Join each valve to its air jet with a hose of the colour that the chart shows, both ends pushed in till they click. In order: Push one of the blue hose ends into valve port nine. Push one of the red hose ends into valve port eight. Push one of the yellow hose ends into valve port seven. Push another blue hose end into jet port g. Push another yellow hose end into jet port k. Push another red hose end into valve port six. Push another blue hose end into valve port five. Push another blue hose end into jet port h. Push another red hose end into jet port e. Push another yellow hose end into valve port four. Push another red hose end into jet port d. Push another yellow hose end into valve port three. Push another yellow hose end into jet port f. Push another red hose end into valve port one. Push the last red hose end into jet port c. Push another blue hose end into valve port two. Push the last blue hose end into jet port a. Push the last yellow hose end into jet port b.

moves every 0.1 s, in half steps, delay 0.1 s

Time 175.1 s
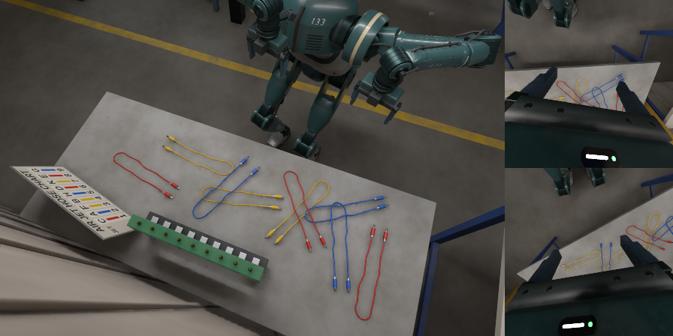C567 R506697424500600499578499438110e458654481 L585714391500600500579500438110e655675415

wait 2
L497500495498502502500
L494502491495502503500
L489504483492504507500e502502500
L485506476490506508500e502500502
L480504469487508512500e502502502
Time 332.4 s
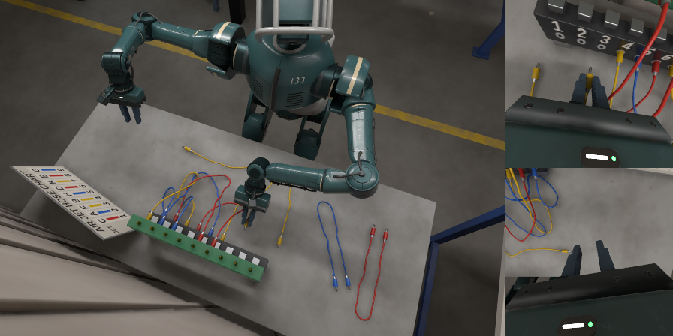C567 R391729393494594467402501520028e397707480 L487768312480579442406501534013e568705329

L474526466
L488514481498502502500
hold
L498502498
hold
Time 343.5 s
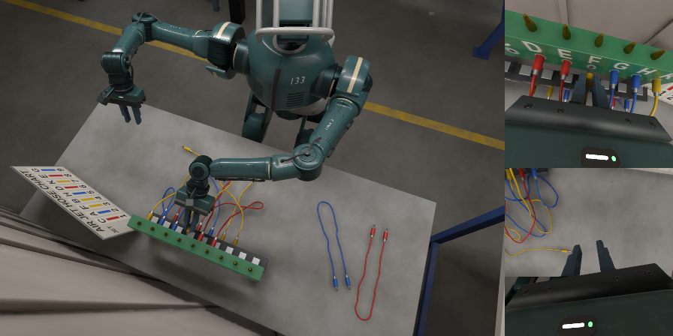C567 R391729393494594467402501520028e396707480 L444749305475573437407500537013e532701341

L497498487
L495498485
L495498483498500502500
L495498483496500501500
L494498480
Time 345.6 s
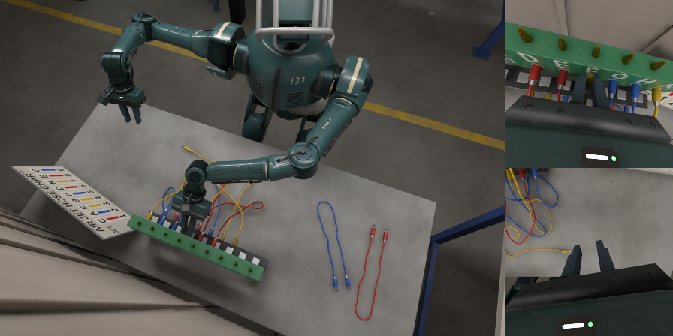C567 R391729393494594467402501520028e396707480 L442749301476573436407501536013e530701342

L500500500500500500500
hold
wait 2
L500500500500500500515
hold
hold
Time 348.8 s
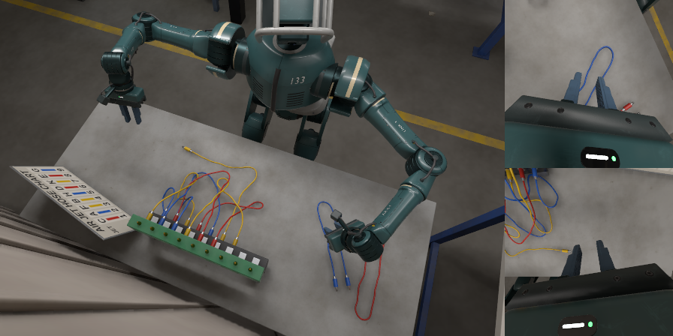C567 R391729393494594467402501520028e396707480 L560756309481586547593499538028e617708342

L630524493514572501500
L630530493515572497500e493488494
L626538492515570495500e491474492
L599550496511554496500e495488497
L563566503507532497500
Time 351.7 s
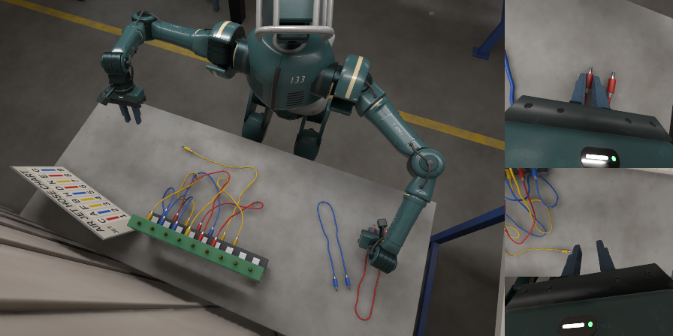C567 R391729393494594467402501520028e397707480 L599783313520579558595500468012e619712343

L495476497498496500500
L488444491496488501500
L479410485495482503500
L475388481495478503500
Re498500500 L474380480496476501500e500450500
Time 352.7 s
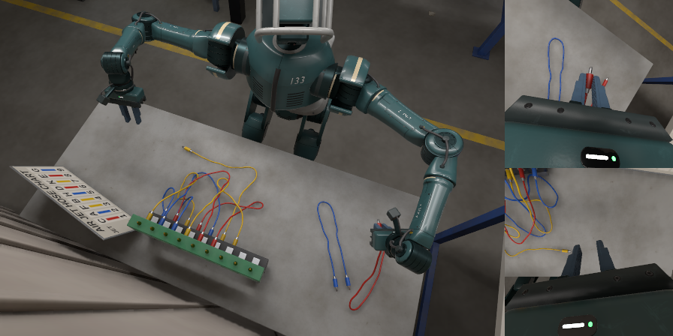C567 R391729393494594467402501520028e396707480 L588737306498584554600500503012e619689345

L427402517494432501500e517460528
L416420531496422501500e531478535
L412436541498416502500e542490542
L410456547498414502500e548500545
L412472551500414502500
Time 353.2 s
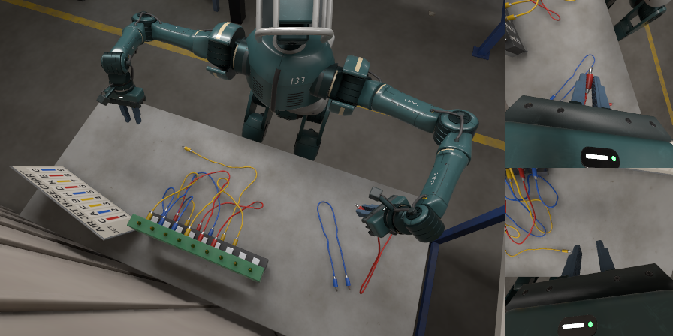C567 R391729393494594467402501520028e396707480 L567715313468587538576500565012e624679353

L411484555499414504500
L412492557499414504500
L413500555499414504500
L416506550499416506500
L422514543499420506500
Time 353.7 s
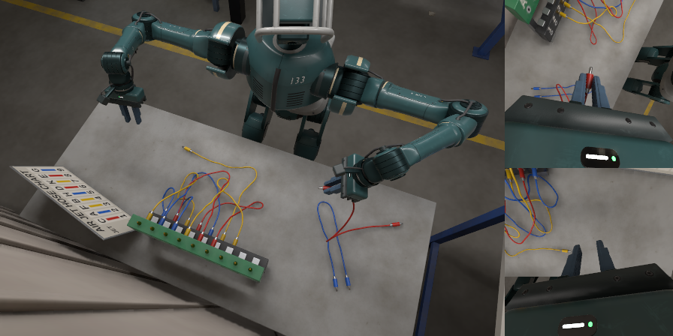C567 R391729393494594467402501520028e397707480 L544712328451587504507500600012e634681362

L427522536499424506500
L429528528499428504500
L432540514499432506500
L436552503497436505500
L441566490497440505500e399452446
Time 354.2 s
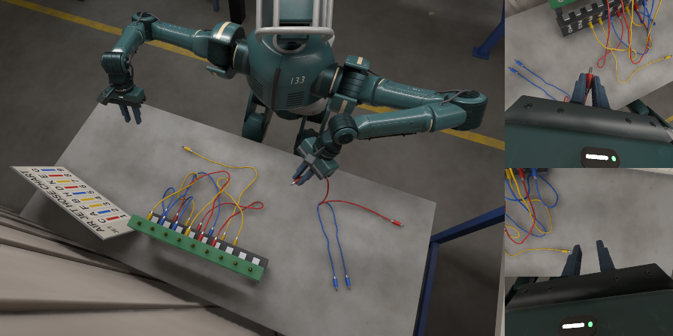C567 R391729393494594467402501520028e397707480 L525720335458586470442500581012e625668360

L443584470495448505500e391488426
L451598451494458507500e392510428
L460600438492468507500
L467598432493478505500e432564435
L470600428493482503500
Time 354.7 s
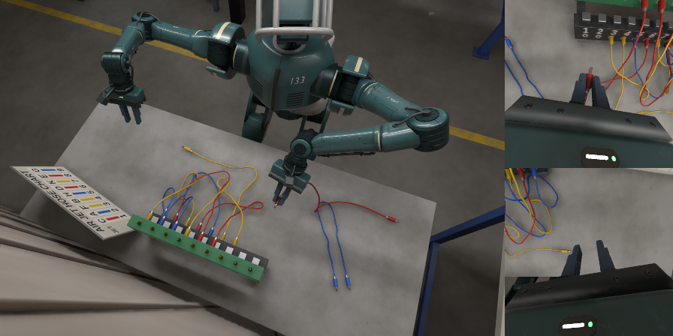C567 R391729393494594467402501520028e397707480 L513743324471583451414500551013e598664344

L473598425493482505500
L469596422493484505500e452590457
L469586424493488503500e458584467
L471572426
L476552438
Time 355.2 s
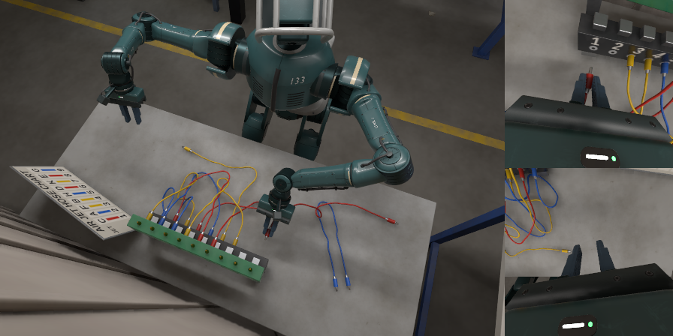C567 R391729393494594467402501520028e397707480 L505768304477580444407500538013e584685332

L483534455498500500500
L491518474
L494508489
hold
hold
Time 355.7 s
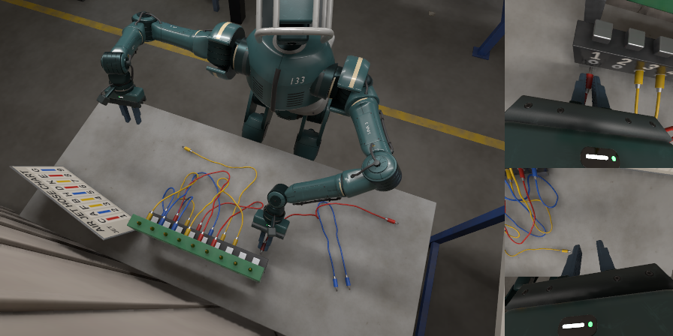C567 R391729393494594467402501520028e396707480 L502774296477579443407500537013e579692330

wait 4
L497498495
L495496493
L494496491
L494496491
L494498491
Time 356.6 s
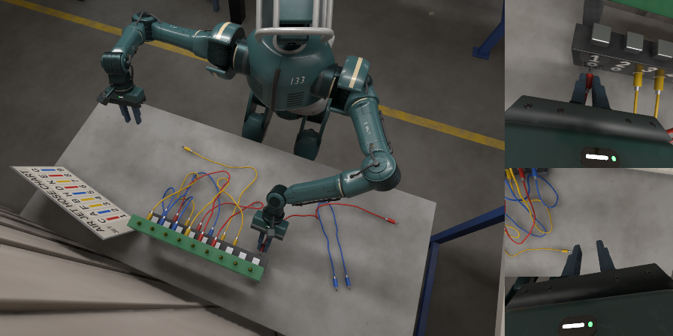C567 R391729393494594467402501520028e396707480 L501774294477579443407500537013e578692330

L494500489
L496500489498500502500
L495498487
L495498485
L494498482
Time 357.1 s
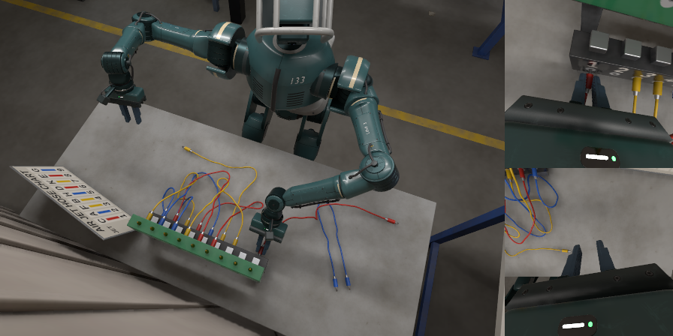C567 R391729393494594467402501520028e396707480 L500774292477579443407500537013e577693329

L494496482496500501500e492496500
L492496478
L491496476
L490496471493500503500
L491496476
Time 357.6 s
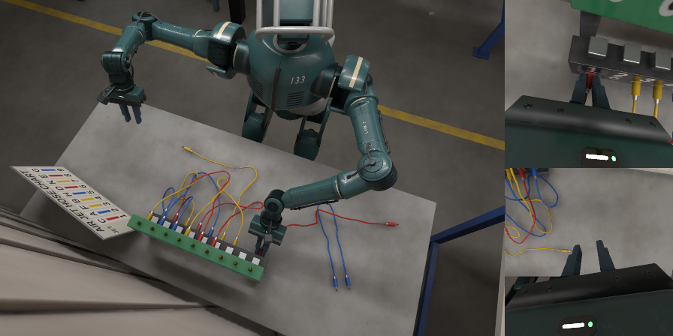C567 R391729393494594467402501520028e396707480 L499774290477579443407500537013e576692330

L490496471
L489496467
L498504498500500500500
hold
hold
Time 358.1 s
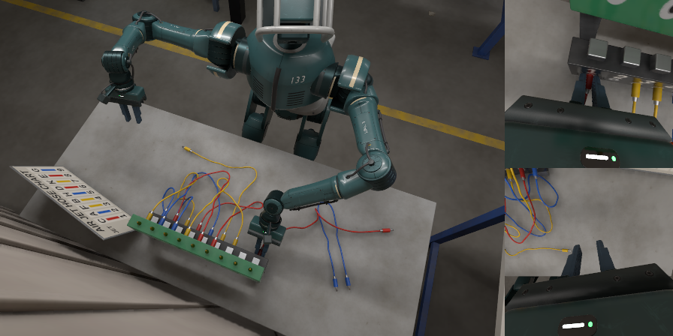C567 R391729393494594467402501520028e397707480 L499774290478580443407500537013e575692329

hold
hold
hold
L500504500
L500504502
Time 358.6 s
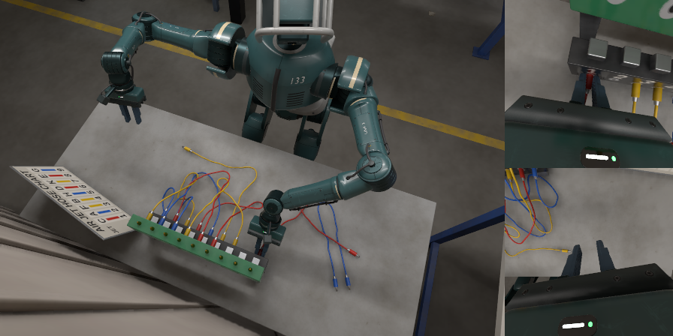C567 R391729393494594467402501520028e396707480 L499774290478579443407501536013e575693329

hold
hold
L500504502502500500516
hold
hold
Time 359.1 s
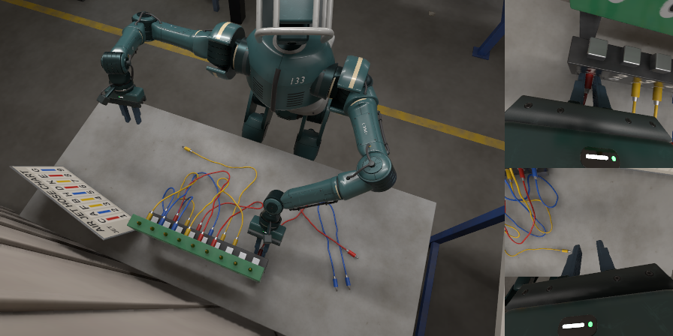C567 R391729393494594467402501520028e396707480 L499774291478579443407500536020e576693329

hold
L503494507
L507484516
L522468529500496500500
L546454544500486500500e537462510
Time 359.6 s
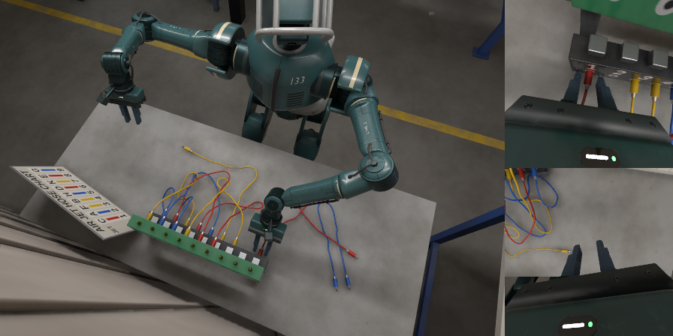C567 R391729393494594467402501520028e396707480 L500772293478579443407500536029e577692330

L575454542500470500500e544460513
L601466523502454500500e548474514
L617482506504442501500e552488513
L621490497502436500500e549494512
L622494495502434500500
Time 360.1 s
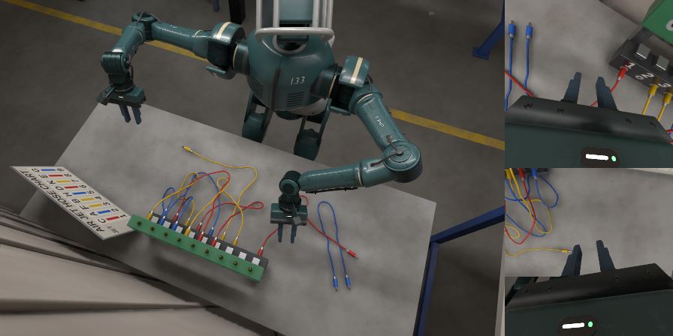C567 R391729393494594467402501520028e396707480 L524763300500580440400500500029e589684333

L622496493502434500500e557520512
L624500491502434500500e560526515
L624506491502434500500
L620512493502434500500
L618518492502436500500
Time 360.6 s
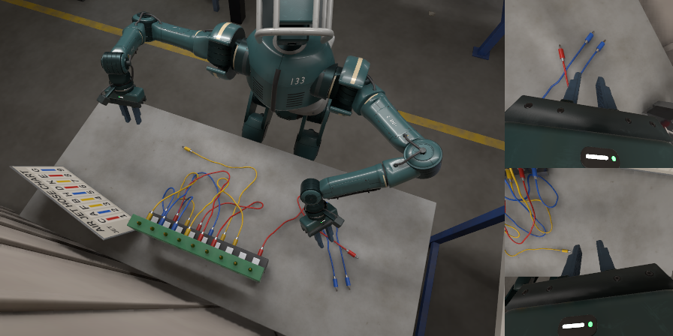C567 R391729393494594467402501520028e396707480 L556762298533581451417500444029e605688337

L598536492500450500500
L563556493500470500500
L532560494500486500500e505538497
L513544497e501534496
L504526499e500518498
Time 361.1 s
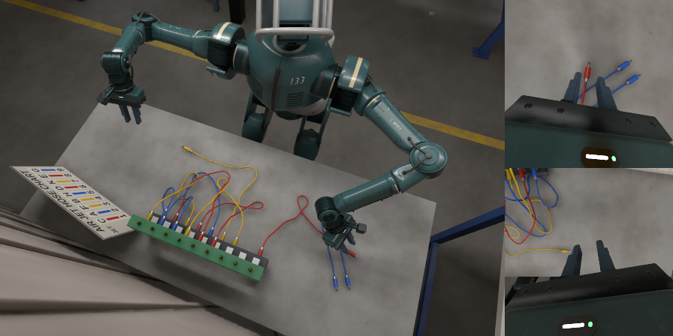C567 R391729393494594467402501520028e396707480 L575774296547581465440500420029e612696339

L500510498e500504500
hold
hold
hold
hold
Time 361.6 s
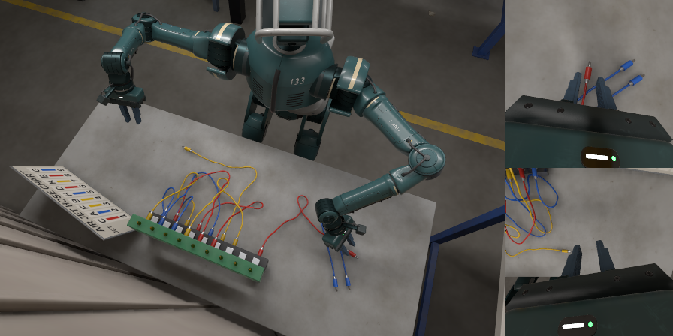C567 R391729393494594467402501520028e396708480 L575776296547581465440500420029e612698339

Re503488505 L505508497e495494497
L510516492500498498500
L515526489
L517534487500498500500
L514530491e504526501
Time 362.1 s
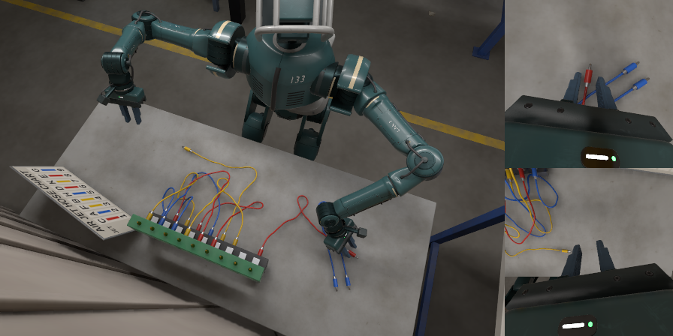C567 R391729393494594467402501520028e397706480 L577780294548581466441501420029e611698338

L509520496e507522504
L505510497e502514500
Le500506500
hold
hold
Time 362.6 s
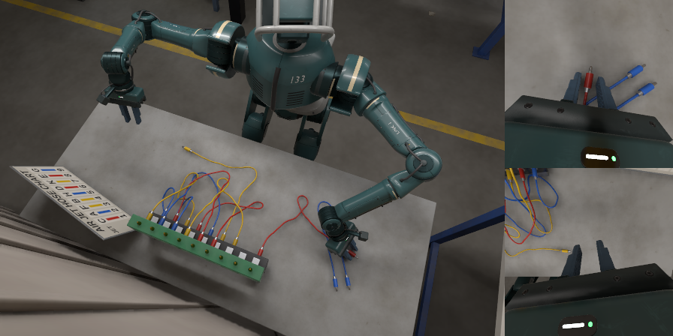C567 R391729393494594467402501520028e397706480 L579784293548581466441501419029e612703338

L498500500500500500471
hold
hold
hold
hold
hold
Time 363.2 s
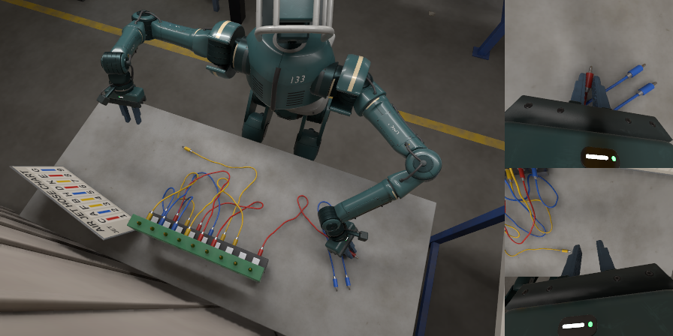C567 R391729393494594467402501520028e397706480 L579784293548581466441501419013e612703338

L500496502
L496484501
L487466501
L471438504500502500500
L451414508500508500500
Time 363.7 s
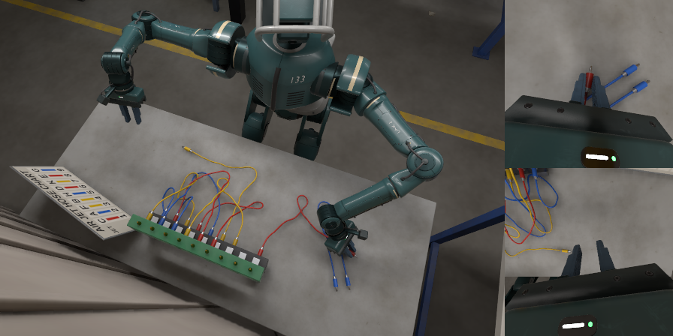C567 R391729393494594467402501520028e397706480 L577779293548581466441501419013e612701339

L426418511500520500500
L407436513500532498500e461464484
L395454515500540498500
L386460515500544500500
L383468514500546500500
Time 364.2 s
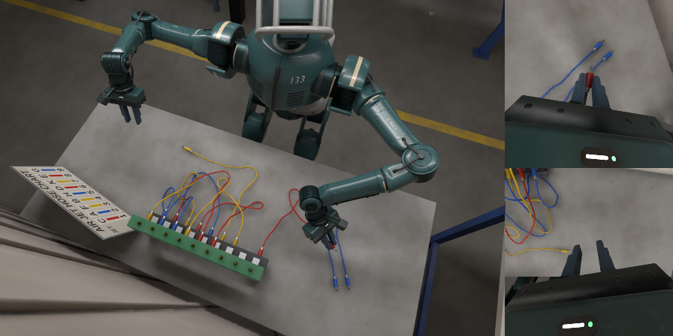C567 R391729393494594467402501520028e397706480 L554761296537581454422501438013e604693336

L382472516500548500500
L380474516500550500500e440482485
L380476516500550500500e437478489
L380476516500550500500
L380478518500550500500
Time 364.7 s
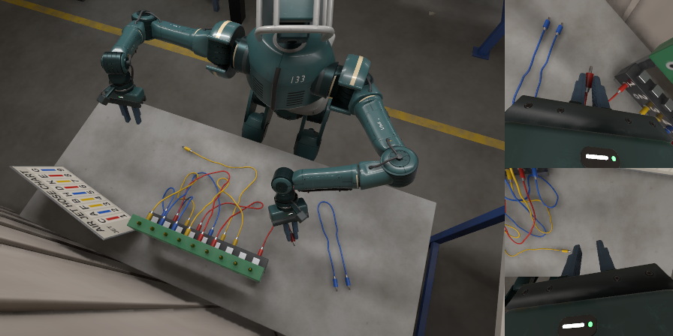C567 R391729393494594467402501520028e397706480 L522754300514581443402501478013e588688331

L380480516500550500500
L379480513500550500500e437490499
L379482509500548500500
L383482502500546502500
L406494482500536502500
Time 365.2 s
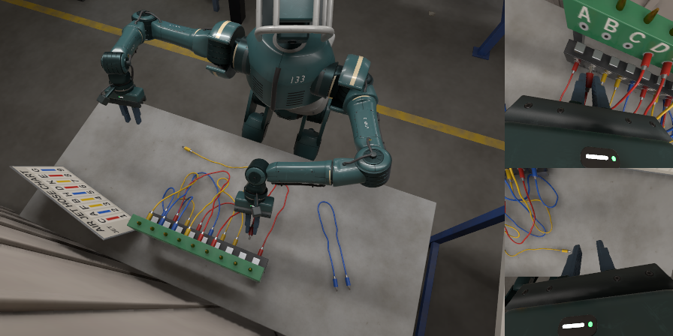C567 R391729393494594467402501520028e397706480 L490748304487581443403501523013e571686330

L431500461498522502500
L460506459498510500500
L482506468
L495504483
hold
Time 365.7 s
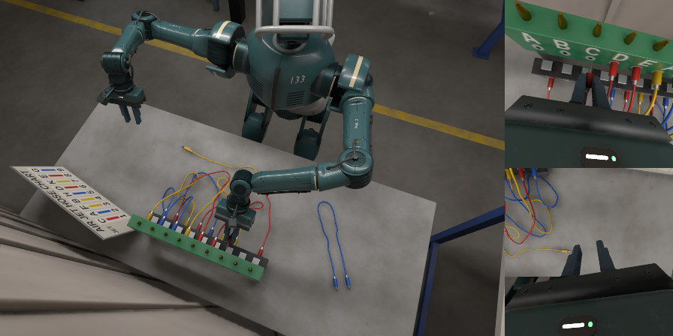C567 R391729393494594467402501520028e397706480 L476749296479581445407501537013e561689331

L502500498
L502500498
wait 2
L500500498
L500500492
L501498488
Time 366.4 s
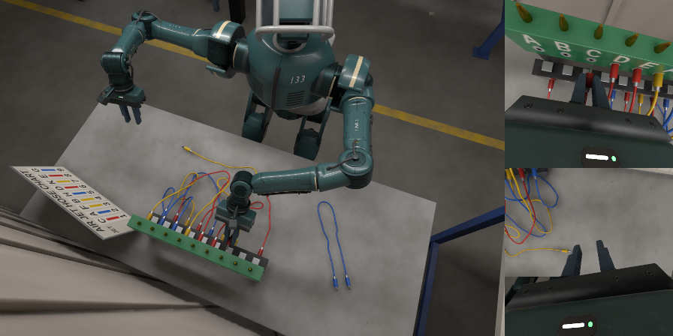C567 R391729393494594467402501520028e397706480 L476749296479581445407501537013e561690331

L501498488
L498498489
L496500491
L496500489
L496500489
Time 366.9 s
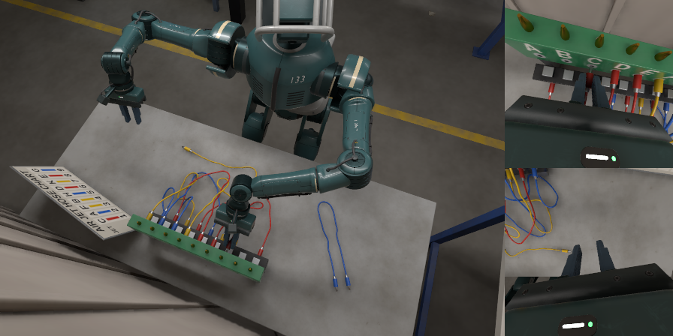C567 R391729393494594467402501520028e397706480 L476749293479581445407500537013e561690331

L497498487498500502500
L495498485
L496498481
L495498483
L494498478496500501500
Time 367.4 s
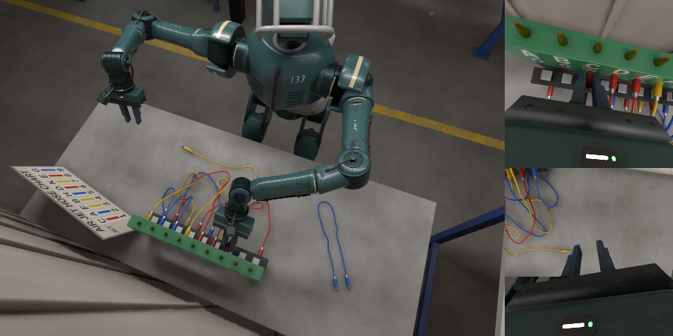C567 R391729393494594467402501520028e397706480 L475749291478581446407500538013e560691331

L493498476
L492496472493500503500
L493496476
L492496470
L489496465
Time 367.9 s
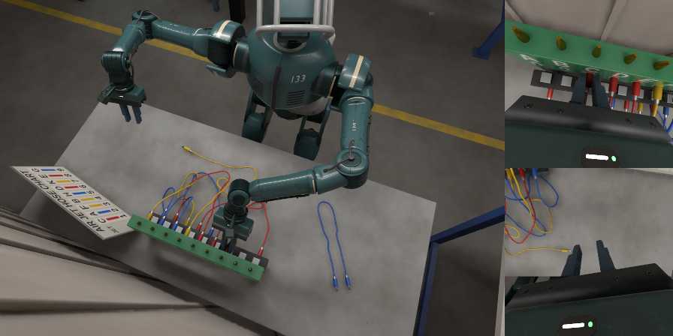C567 R392729393494594467402501520028e397706480 L474749290478581446407500538013e559691331

L499504496500500500500
hold
hold
L497504495
hold
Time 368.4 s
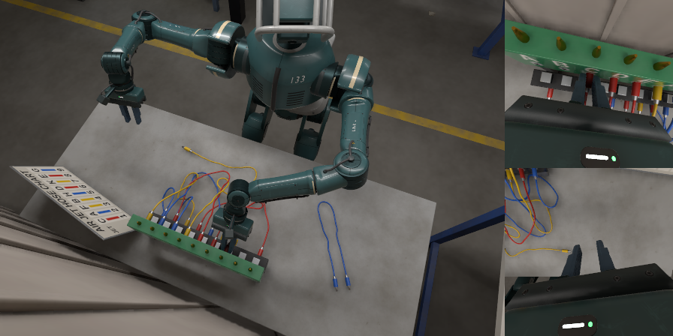C567 R391729393494594467402501520028e397706480 L474749290479581446407501537013e558691331

hold
hold
L498504498
L500504502
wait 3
L500504502502500500515
